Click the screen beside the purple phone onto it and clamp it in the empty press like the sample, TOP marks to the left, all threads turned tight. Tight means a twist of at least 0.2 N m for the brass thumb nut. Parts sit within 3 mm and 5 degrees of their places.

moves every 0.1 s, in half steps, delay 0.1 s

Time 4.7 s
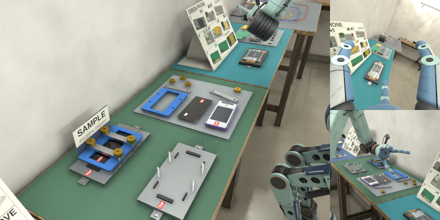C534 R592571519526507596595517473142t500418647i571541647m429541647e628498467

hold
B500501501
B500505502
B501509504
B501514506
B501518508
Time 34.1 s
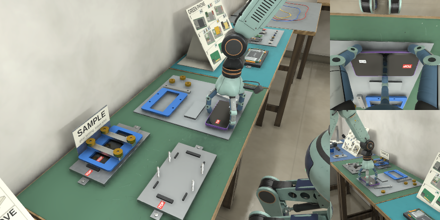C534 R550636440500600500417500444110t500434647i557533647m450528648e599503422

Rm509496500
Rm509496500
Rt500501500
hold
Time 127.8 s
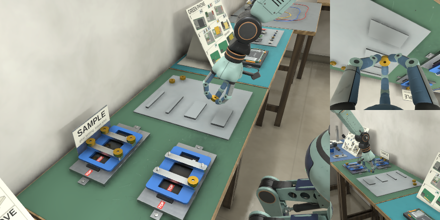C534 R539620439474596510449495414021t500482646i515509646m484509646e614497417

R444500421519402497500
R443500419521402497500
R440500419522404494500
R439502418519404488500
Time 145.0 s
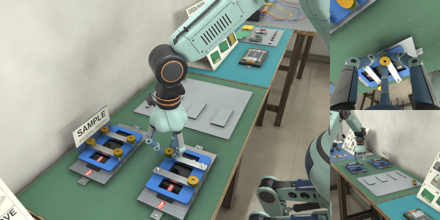C534 R501627385500600500600500508030t500477647i520511647m480511647e572518404

R500502500500502500500t500501500m502499499
R500500500500504500500t500505498i493496497m508496496
R500500500500512500500t500510495i487493493m514492492
R500500500500524500500t500513494i483491491m518490490
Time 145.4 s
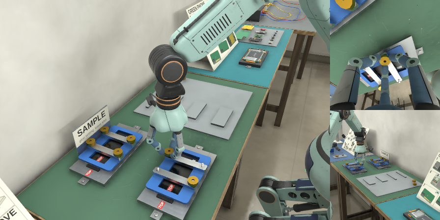C534 R501627385500600500600500506023t500480647i517509647m483509647e572518404

R500500500500560500500m516490491
R500500500500598500500
R500500500500614500500
R500500500500618500500
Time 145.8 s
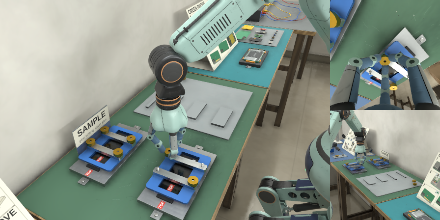C534 R501627385500600500593500463021t500481646i516509646m485509646e572518404

R500500500500618500500
R500500500500618500500
R501500501500618500500
R501500501500618500500
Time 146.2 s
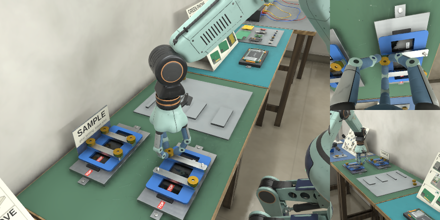C534 R501627385500600500530500405021t500481646i516509646m485509646e572518404

R500500500500618500500
R500498500500618500500
R500498500500618500500
R500500500500620500500
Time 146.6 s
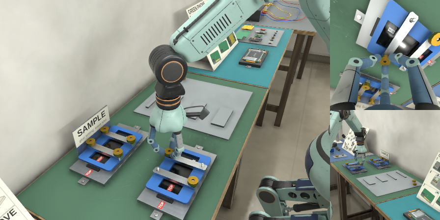C534 R501627385500600500445500417021t500481646i516509646m484509646e572518404

R500500500500620500500
R500498500500618500500
R500498500500616500500
R501500499500618500500
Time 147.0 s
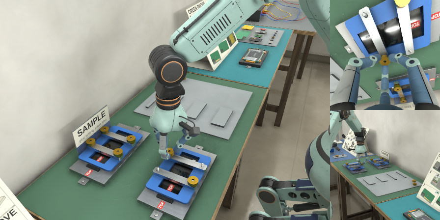C534 R501627385500600500400500502021t500481646i516509646m484509646e572518404

R501500499500618500500m515489491
R500498500500618500500
R500498500500618500500
R501498499500618500500
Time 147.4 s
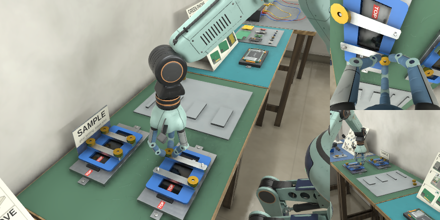C534 R501627385500600500430500572021t500481646i516509646m484509646e572518404

R501498499501618501500
R500498500501620501500
R500498500500618500500
R500498500500618500500
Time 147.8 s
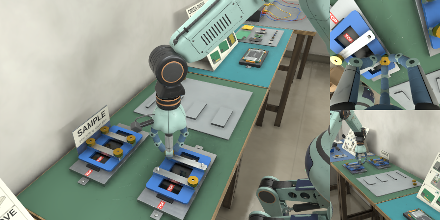C534 R501627385500600500512500599021t500481646i516509646m484509646e572518404

R500498500500618500500
R500498500500608500500
R500498500500570500500
R500498500500526500500
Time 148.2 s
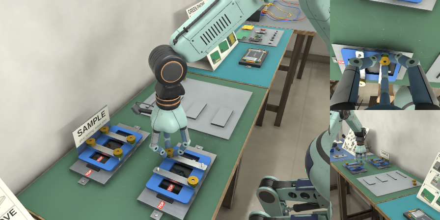C534 R501627385500600500583500556021t500481646i516509646m484508646e572518404

hold
hold
R500498500500488500500t500509496i488494494m512492494
R500498500500470500500t500503498i496498498m504497498
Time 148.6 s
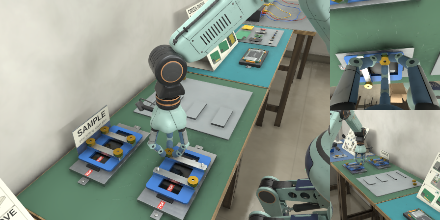C534 R501627385500600500589500546021t500481646i516509646m484508646e572518404

R500498500500436500500t500499500i501500500m499501500
R500498500500402500500t500497500i503501500m498502500
R500500500500384500500t500497500i504501500m498502500
R500500500500380500500
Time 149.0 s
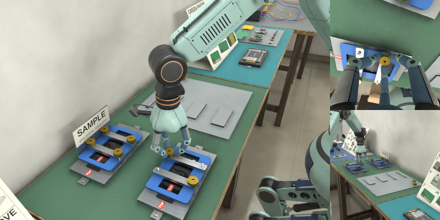C534 R501627385500600500560500580025t500479646i517511647m481509647e572518404

R501500499500380500500m498502500
R501500499500380500500t500499500i501501500
R500502500500382500500
R499502501499380499500
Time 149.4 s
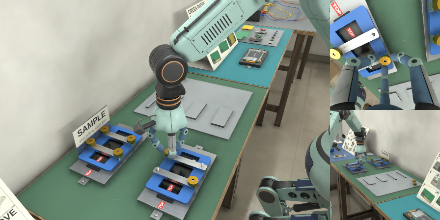C534 R501627385500600500464500593031t500477646i520511647m479511647e572518404

R500500500499380499500
R500500500500382500500
R500500500500384500500
R500500500500380500500
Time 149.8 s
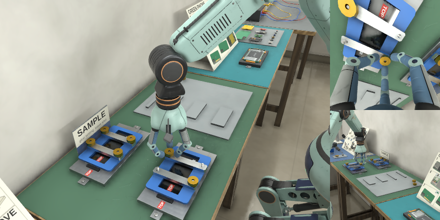C534 R501627385500600500409500541031t500477646i520512647m479511647e572518404

R500500500500382500500
R500500500500382500500
R500500500499382499500
R500500500499382499500
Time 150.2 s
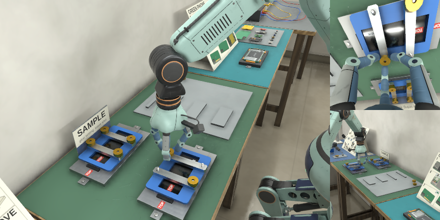C534 R501627385499600500411499455031t500477646i520512647m479511647e572518404

R500500500500382500500
R500500500500382500500
R500500500500380500500
R500500500500382500500
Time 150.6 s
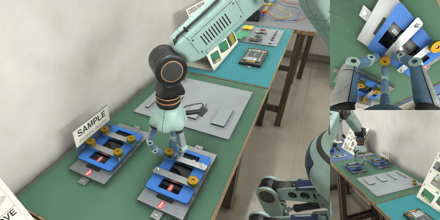C534 R501627385500600500479500402031t500477646i520512647m479511647e572518404

R500500500500382500500
R500500500500382500500
R500500500500382500500
R500500500500382500500
